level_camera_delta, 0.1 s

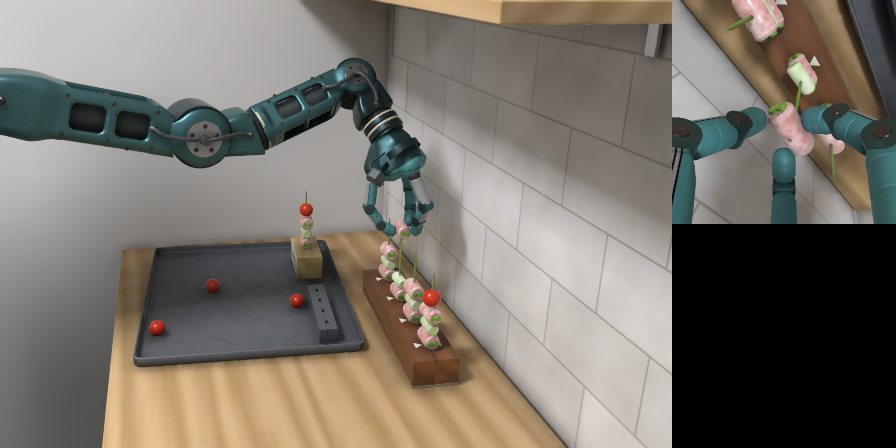R 118 406 1098, 19 98 5, -62 8 78, 30, tips 0 -23 152, 20 12 152, -20 12 152. Base. Camera 587, 0 35 94, 100 -1 0

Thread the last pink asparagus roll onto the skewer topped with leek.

R500519500500500500485t500502499i497496498m501501500 B500500500
